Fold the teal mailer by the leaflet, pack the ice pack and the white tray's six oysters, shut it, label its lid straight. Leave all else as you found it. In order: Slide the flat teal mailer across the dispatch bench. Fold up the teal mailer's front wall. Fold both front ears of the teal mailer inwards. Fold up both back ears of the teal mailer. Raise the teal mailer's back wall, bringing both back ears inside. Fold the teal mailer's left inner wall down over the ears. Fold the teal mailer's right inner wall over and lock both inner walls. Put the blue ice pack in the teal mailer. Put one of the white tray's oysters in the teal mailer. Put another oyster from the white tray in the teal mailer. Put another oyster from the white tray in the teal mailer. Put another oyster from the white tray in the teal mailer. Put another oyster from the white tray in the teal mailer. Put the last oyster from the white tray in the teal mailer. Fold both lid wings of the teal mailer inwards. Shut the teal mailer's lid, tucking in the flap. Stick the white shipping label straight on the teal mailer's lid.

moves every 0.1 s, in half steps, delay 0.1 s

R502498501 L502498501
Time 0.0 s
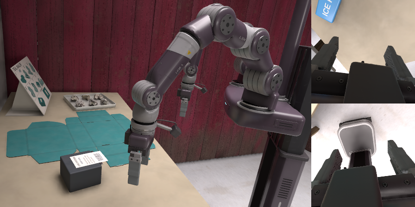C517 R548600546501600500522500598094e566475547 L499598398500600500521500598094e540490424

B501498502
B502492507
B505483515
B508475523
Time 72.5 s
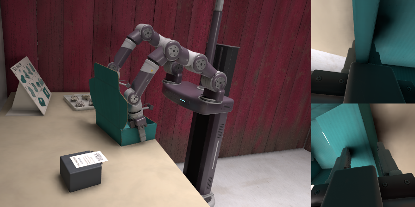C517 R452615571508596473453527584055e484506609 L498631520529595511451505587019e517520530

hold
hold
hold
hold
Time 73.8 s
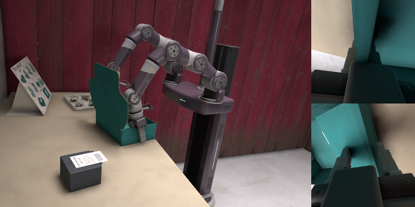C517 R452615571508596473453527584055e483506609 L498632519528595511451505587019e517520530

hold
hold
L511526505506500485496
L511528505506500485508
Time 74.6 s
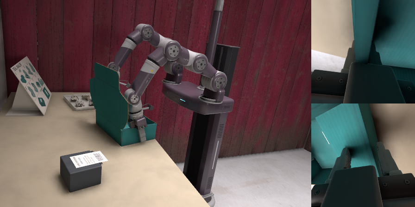C517 R452615571508596473453527584054e483506609 L498632519528595510451505587020e517520530

L512530507509500484500
hold
L512532507
hold
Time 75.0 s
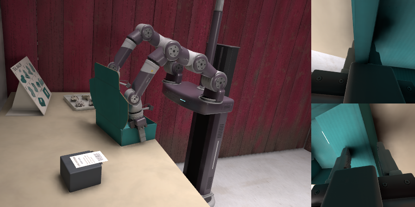C517 R452615571508596473453527584054e483506609 L498632519528596510451505587020e517520530

L499502498500500500500
hold
L500502500501500496508
hold
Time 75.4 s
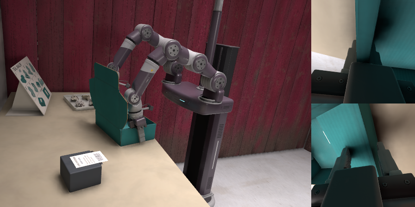C517 R451616571508596474453527584054e484506609 L497632519526596509451505587019e518519530

R502498501
hold
hold
L505500503501500496515
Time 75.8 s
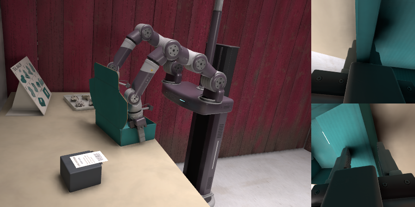C517 R451615571508596473453527584054e484506609 L497632519526596509450505587019e518519530

L502498501501500498500
L489498493493496511500
L476498483485490525500
L470496480483488531500
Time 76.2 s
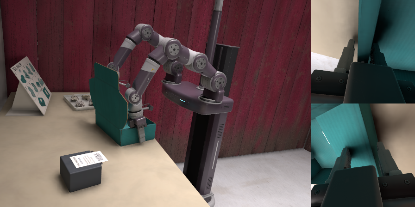C517 R451615571508596473453527584054e484506609 L496632518521598507448505585034e518518531

L472494480484488529500
L484494490489494518500
L495496497496498507500
hold
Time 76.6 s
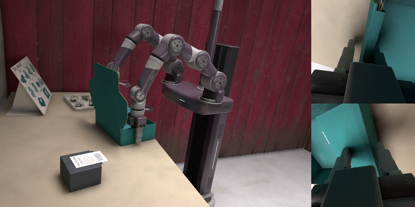C517 R451615571508596473453527584054e484506609 L491631514504600498442504581034e521513531

hold
R500498500488494497497 L502500501500500500466
R499494498476490496510
R500492494472490495503
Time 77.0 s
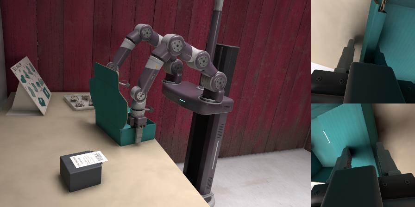C517 R451615570511594468451533581052e483506610 L491631514504600498442504581020e521513531

R501492490474490495500
R505496489482494497500
R507500489492498498500 L502500501
R506500493
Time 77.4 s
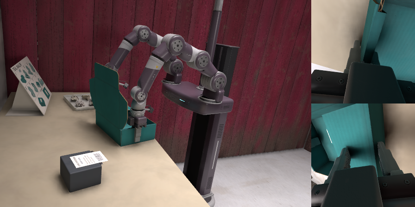C517 R451614568515588454448546572056e480508614 L490631514503600499441502581013e521513531

R505500497
hold
hold
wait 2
R505504497502500501500
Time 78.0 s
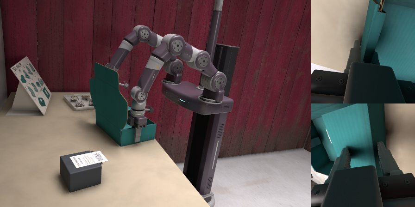C517 R452614568516588455448546572056e481508614 L491631514503600500441502581013e521513531

R505508495510498503500
R506512493516498502500
R506514493515498504500
R503514495513498506500
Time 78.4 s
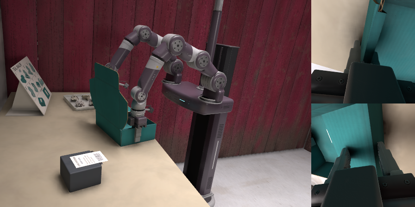C517 R452615568514592463446539575056e481508611 L491631514503600500441502581013e521513530

R503516495513500506497
R503516495513500506500
R505516495514500504500
R505518495512500503500
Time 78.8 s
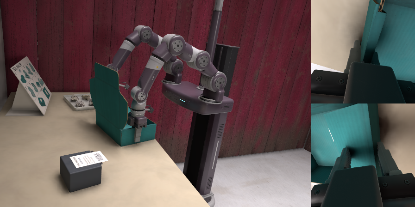C517 R452617567510596474444527578054e483508607 L491631514503600500441502581013e521513530

R503518497509500505500
R503516497511500505500
R503516497512500503500
R502516499510500503497
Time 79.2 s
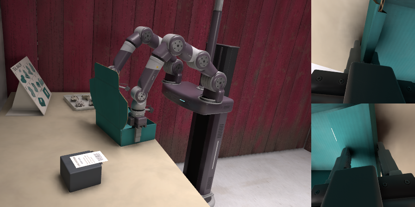C517 R452620567507598484443517580054e484509604 L491631514503600500441502581013e521513530

R502514499506500502500
R502508499502500501490
hold
R505504495498500499506
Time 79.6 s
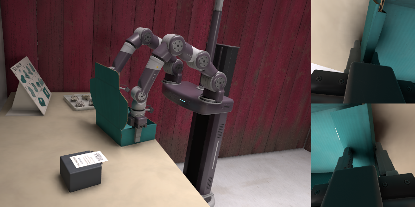C517 R452621568506599489442513581047e484511601 L491631514503600500441502581013e521513530

hold
hold
hold
R499520502509500505500
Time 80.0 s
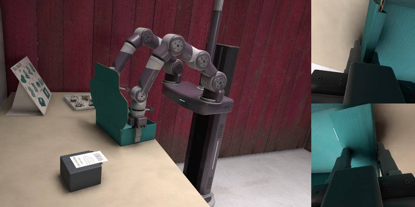C517 R452622567506599489442513580054e484511601 L491631514503600500441502581013e521513531

R496538507520500511490
R493542511521500514493
R492534514517500513486
R494524515510500509500
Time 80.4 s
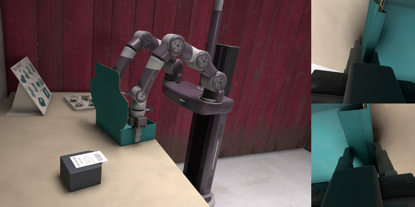C517 R451627569500600500441500581045e484515597 L491631514503600499441502581013e521513531

R492508514507502506475
R493504512
R492504514507500506500
R493504512509500506490
